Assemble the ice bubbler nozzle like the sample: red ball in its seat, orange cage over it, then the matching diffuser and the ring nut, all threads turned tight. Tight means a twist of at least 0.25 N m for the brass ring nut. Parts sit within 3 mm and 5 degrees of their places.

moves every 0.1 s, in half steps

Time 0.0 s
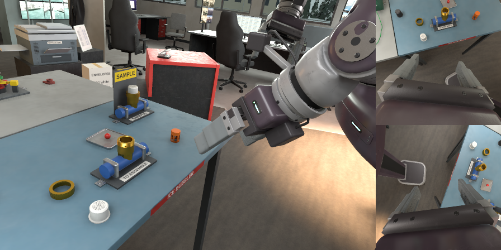C526 R559533427478588459403478505094e609430424 L517550344457577547582512556094e563440319

R502498500 L502498500
B504500497
B514501490
B527501481
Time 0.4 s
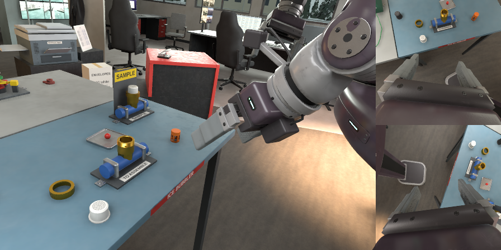C526 R559532429477588459403477506094e608430425 L514549346457577547583512555094e561440320

B540502472
R485504504 B551502464
B557502460
B559502459
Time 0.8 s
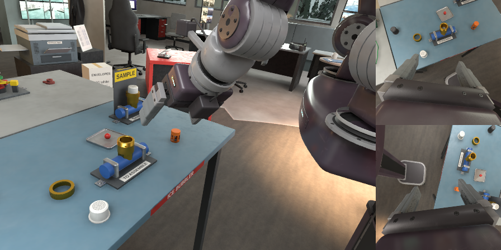C526 R543533442473588462404478517094e594430432 L490550365463577552588511546094e537440332

B558502459
B552501462
B543501469
B533501477
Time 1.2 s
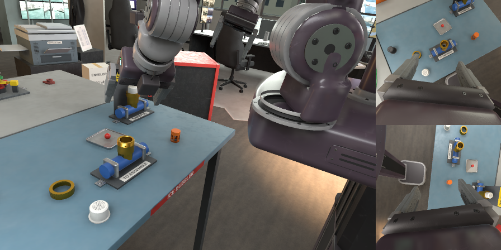C526 R531533457469588465406478527094e581430440 L471550385469577555592512536094e514439348

B520501486
hold
hold
hold
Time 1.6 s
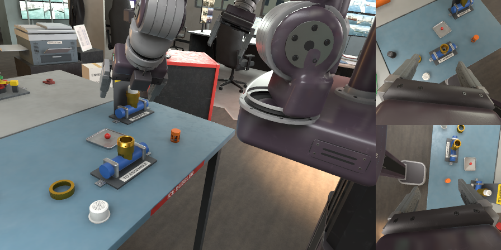C526 R531533458469588465407478528094e578430442 L469549388469577556593512535094e509439352

hold
hold
hold
hold
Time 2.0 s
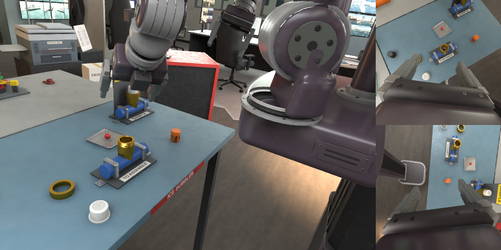C526 R530533459469588465407478528094e578430443 L469550388469577556593512535094e508440352

hold
L504498497
hold
L502498500500500500460
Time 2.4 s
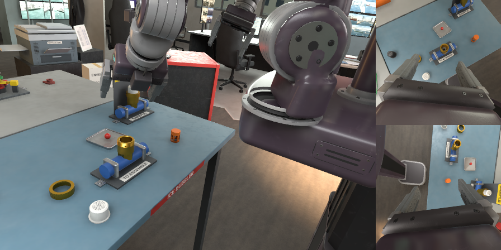C526 R531533458469588465407478528094e578430443 L469550388469577556593512535094e508440352

L497504508500500500460
L494512517500500500460
L486528532498500498486
L477540550
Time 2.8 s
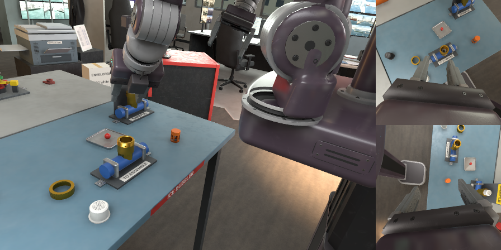C526 R531533458469588465407478528094e578430443 L467554393470578555593511535044e505442355

L471554567499502496500
L468560577499502496500
L465566580499502496500
L465566580499500496500
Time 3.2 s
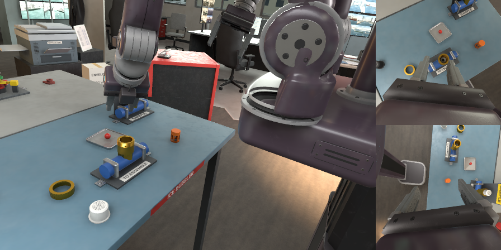C526 R530533459469588465407478528094e578430443 L459567409474580554594508533044e494454367

L465564580499500496500
L465564582499500496500
L465564580499502496500
L463566580
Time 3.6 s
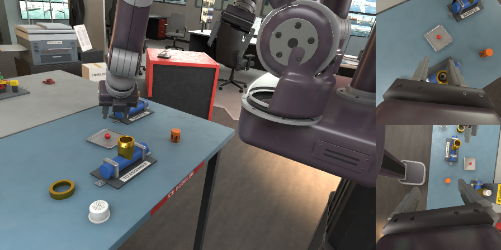C526 R530533459469588465407478528094e578430443 L452582427478582553595505532044e485468381

L463564580498500498500
L465564580499500496500
L466566578499502494500
L466566576499502494500
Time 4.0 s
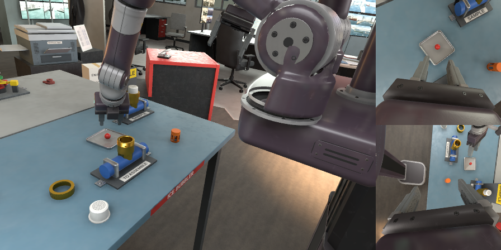C526 R531533459469588465407478528094e578430443 L444596444482584552595501531044e480485393

L467564568
L472558559500500500500
L480542542
L489526525500500500500
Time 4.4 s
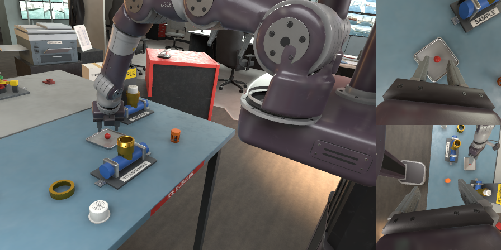C526 R530533459469588465407478528094e578430443 L439608456483584551595500531044e478501400

L493512509
hold
hold
L500498498
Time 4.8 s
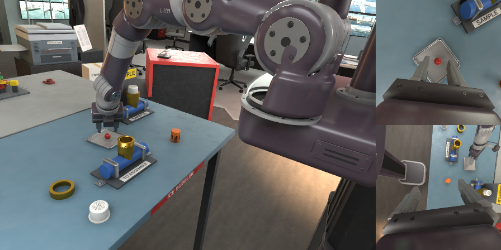C526 R531533459469588465407478528094e578430443 L438609456483584551595500531044e478503400

hold
hold
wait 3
L502496498
hold
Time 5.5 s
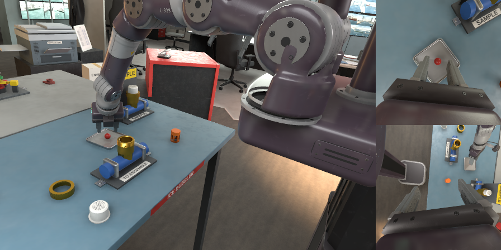C526 R530533459469588465407478528094e578430443 L438609456483584551595500531044e478503400

hold
hold
L502506500
L499514504
L499524510
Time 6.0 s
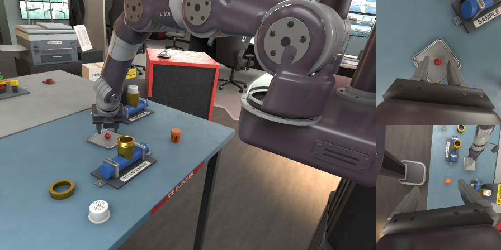C526 R531533459469588465407478528094e578430443 L438611457483584551595500531044e478505400

L498530512
L498528512
L497518508
L499508504
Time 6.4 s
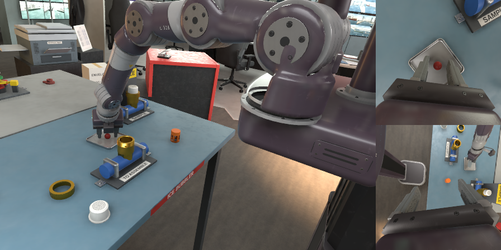C526 R530533459469588465407478528094e578430443 L437617460483584551595500531044e478512401

hold
L502498498
L502498498500500500472
L500498498
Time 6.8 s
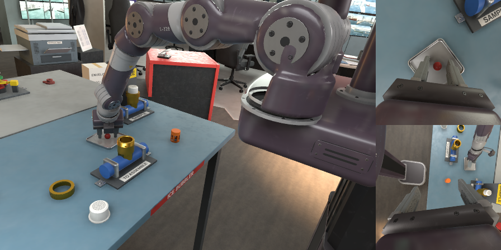C526 R531533459469588465407478528094e578430443 L438617460483584551595500531027e478513401

hold
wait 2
L502498498500500500495
hold
hold
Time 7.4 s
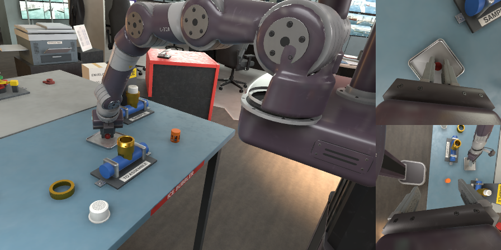C526 R530533459469588465407478528094e578430443 L437617460483584551595500531020e478513401

L505488493
L508474487500498500500
L515454476
L522436467500498500500
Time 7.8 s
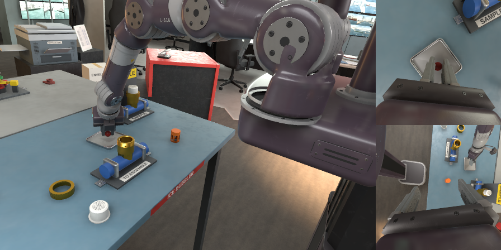C526 R530533459469588465407478528094e578430443 L439612458483584551595500532020e478506401

L530424451500496500500
L538420440500496500500
L543424429500496500500
L546430421
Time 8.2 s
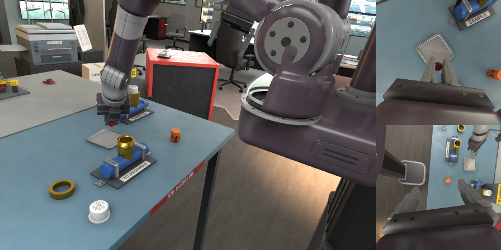C526 R531533459469588465407478528094e578430443 L445596446480584551594501535020e481486395

Re500502502 L551444418498498498500e515422462
L551452414498496498500
L554464410498496498500
L554478410500496498500
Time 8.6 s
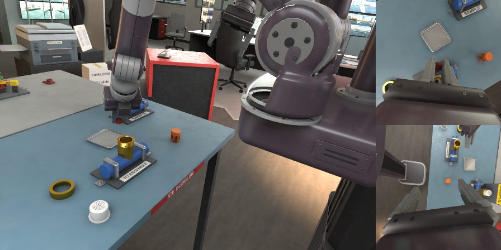C526 R530533459469588465407478528094e578430443 L456585428479584550593500538020e485471386

L551500420500496500500
L541520433498496500500
L526526455
L513524475
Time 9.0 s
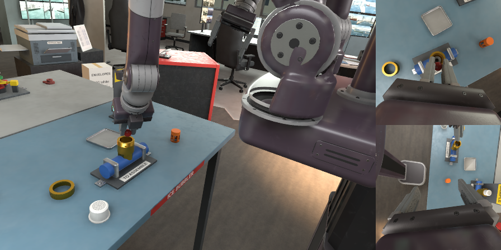C526 R531533459469588465407478528094e578430443 L464588414478584549592500540020e486471379

L507514491
hold
hold
hold
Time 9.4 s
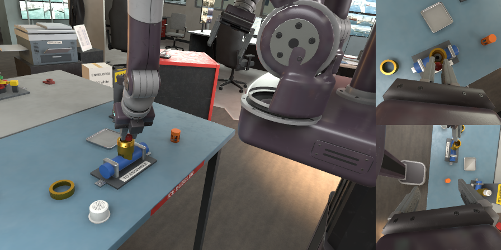C526 R530533459469588465407478528094e578430443 L465590413478584549592500540020e485473379

hold
hold
hold
L497500508
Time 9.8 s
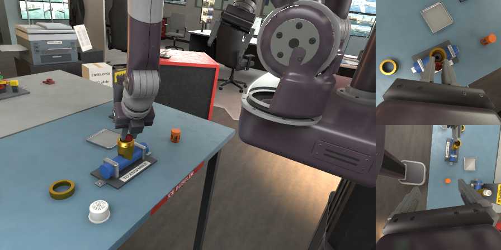C526 R530533459469588465407478528094e578430443 L465590413478584549592500540020e485473379

L494502517
L491506523
L489510525
L492512517
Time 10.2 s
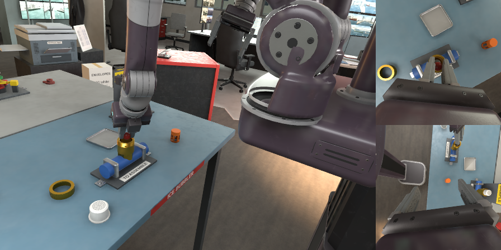C526 R530533459469588465407478528094e578430443 L462592418479585549592500540020e485475382

L497510508
hold
L502500498
hold
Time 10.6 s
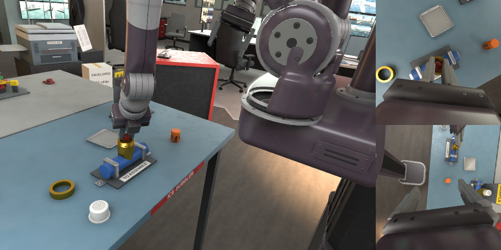C526 R530533459469588465407478528094e578430443 L462593419478584549592500540020e484476383

hold
L500498500502500500512
hold
L502498498500500500500
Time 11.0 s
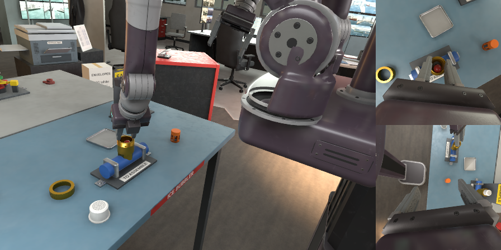C526 R530533459469588465407478528094e578430443 L462593419478584550592500540032e484477383

hold
hold
hold
hold
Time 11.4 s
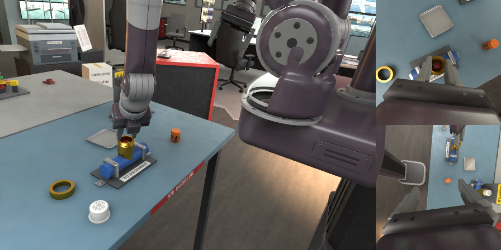C526 R530533459469588465407478528094e578430443 L462593419478584549592500540032e484476383

hold
L504490502500502500500
L511480511500504500500
L524476529500508500500
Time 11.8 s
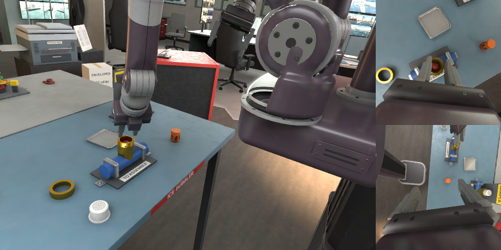C526 R530533459469588465407478528094e578430443 L463591421479584550593500538032e485475383

L540478550500512500524
L552490565498520500500
L561502574498528500500
L564514579498528500500
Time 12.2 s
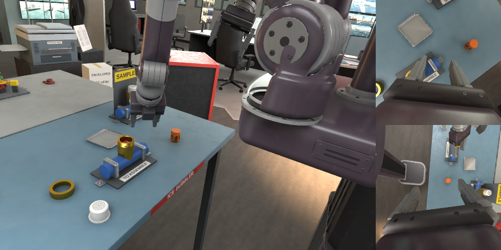C526 R531533459469588465407478528094e578430443 L475590435487585551597501523056e492473392

L564520579500526500500
L563526577500526498500
L565528577500526498500
L563530577500528498500
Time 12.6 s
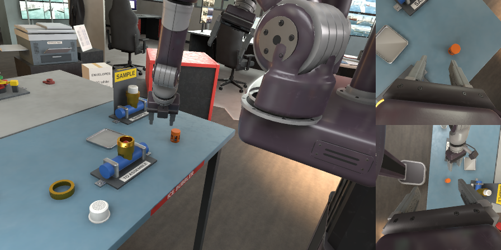C526 R530533459469588465407478528094e578430443 L488595452497586551600500504056e499479403

L561534572500528500500
L554534565500522500500
L545534554500514500500
L530528534
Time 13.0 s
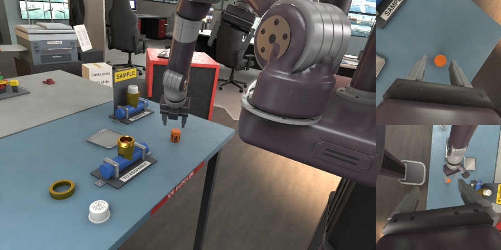C526 R531533459469588465407478528094e578430443 L499603466505586551600500490056e505488413

L516520516502504498500
L506510503
L500502500500502500500
hold
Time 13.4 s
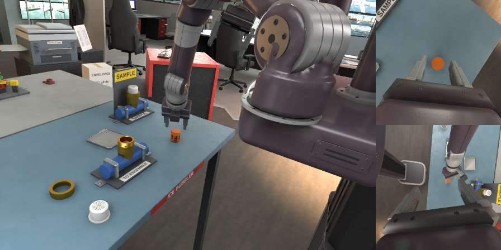C526 R531533459469588465407478528094e578430443 L500605467506586551599500489056e506491415

hold
hold
L502504498
L502510500
L502518502
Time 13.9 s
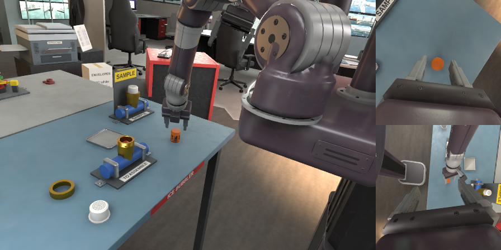C526 R531533459469588465407478528094e578430443 L500606467506586551599500489056e506492415

L501522504
L502520502
L500514500
L500506500
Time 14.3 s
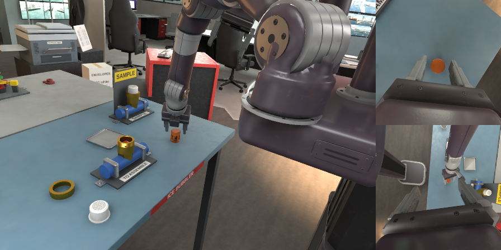C526 R531533459469588465407478528094e578430443 L500611468506586551599500489056e506497416

hold
hold
L501498496502500500473
hold
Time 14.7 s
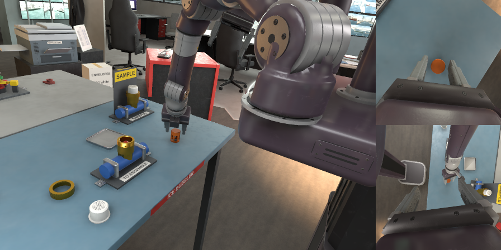C526 R531533459469588465407478528094e578430443 L500611468506586551599500489037e506497416

L500498498500500500500
hold
hold
hold
L499488494500498500500
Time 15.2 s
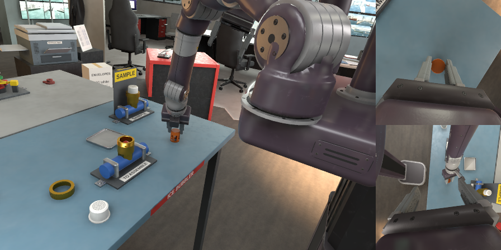C526 R531533459469588465407478528094e578430443 L500611469506586551599500489034e506497416

L496476487500496500500
L487458472500492500500
L477444457500490500500
L467436443500486500500
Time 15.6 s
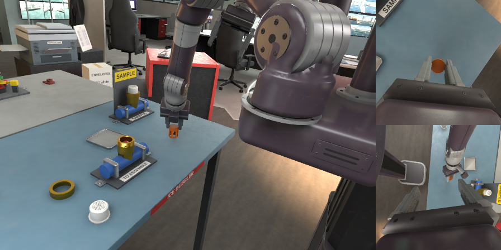C526 R531533459469588465407478528094e578430443 L497603464503586551600500494034e505489412

Re502500500 L461432430500482500500e477428459
L458436422500480500500
L454442417500480500500
L452448415498480500500
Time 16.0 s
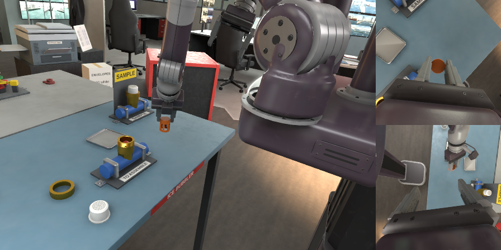C526 R531533459469588465407478528094e578430443 L488590448496585552600500507034e501474402

L453452411498478500500
L451454411500478500500
L451458411500478500500
L447466409498476500500
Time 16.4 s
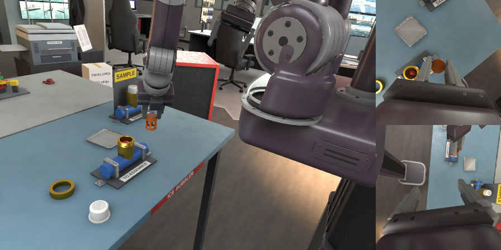C526 R531533459469588465407478528094e578430443 L478580430488585551597500523034e496464388

L449476407498476500500
L453494413500478500500
L461510428500484502500
L476520453498490502500
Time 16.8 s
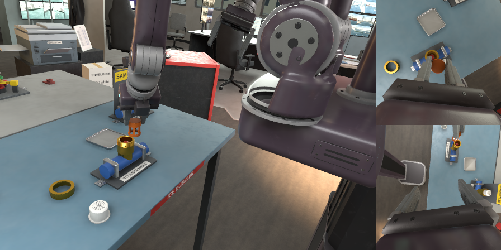C526 R530533459469588465407478528094e578430443 L468579413481585548593500537034e491462377

L487520474498492500500
L495512489
hold
hold
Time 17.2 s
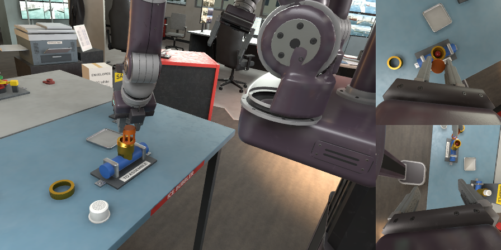C526 R530533459469588465407478528094e578430443 L466582410480586547592500540034e489464375

hold
hold
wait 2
L496500512
L491502525
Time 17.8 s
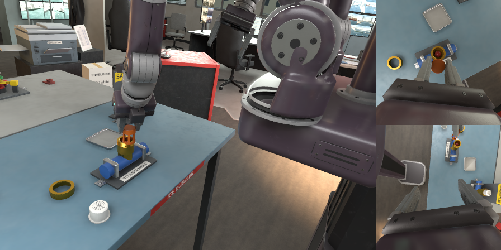C526 R530533459469588465407478528094e578430443 L465582411480586547592500540034e489465376

L487506537
L483508540
L488512531
L494510515
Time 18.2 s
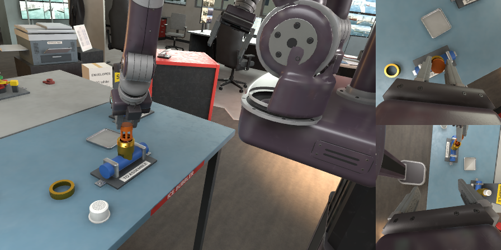C526 R530533459469588465407478528094e578430443 L462584418480586547592500540034e488468381

L499504504
hold
hold
hold
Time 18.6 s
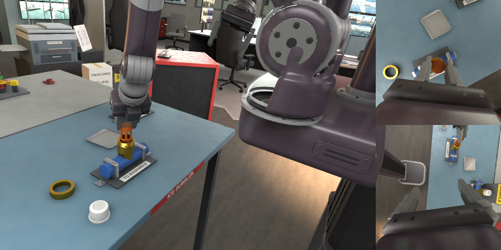C526 R531533459469588465407478528094e578430443 L462585419480586547592500540034e488468381

hold
L500500500
L500502498
L502502498
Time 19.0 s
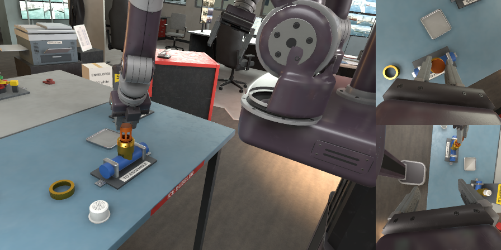C526 R530533459469588465407478528094e578430443 L462585419480586547592500540034e488469382

hold
L502500498
L502502498
hold
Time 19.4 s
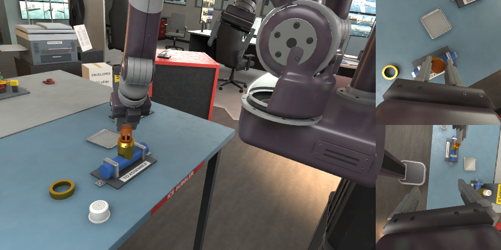C526 R530533459469588465407478528094e578430443 L462586419480586547592500540034e487469382

L500502498
L500500498
hold
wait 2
L502500498
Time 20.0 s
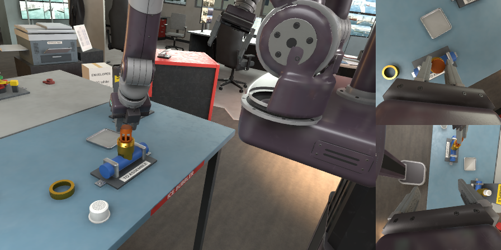C526 R530533459469588465407478528094e578430443 L462586419480586547592500540034e487470382

L502506498
L502510498
L502510498
L502510498
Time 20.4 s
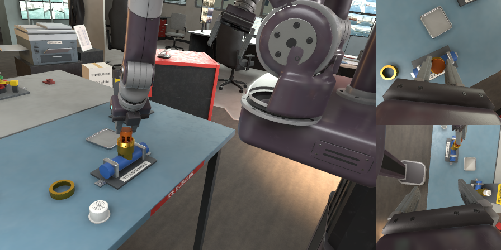C526 R530533459469588465407478528094e578430443 L462588419480586547592500540034e487471382

L502510498
L502510498
L500508500
L500508500
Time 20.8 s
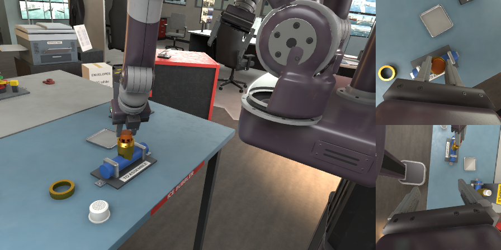C526 R530533459469588465407478528094e578430443 L462591419480586547592500540034e486474383

L502510498
L502510498
L502510498
L502506498
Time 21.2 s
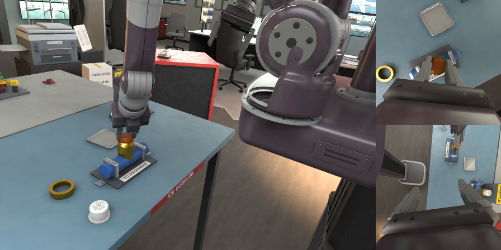C526 R530533459469588465407478528094e578430443 L462593419480586547592500540034e485476383

L502502498
hold
hold
L502502498500500500513
L502500498
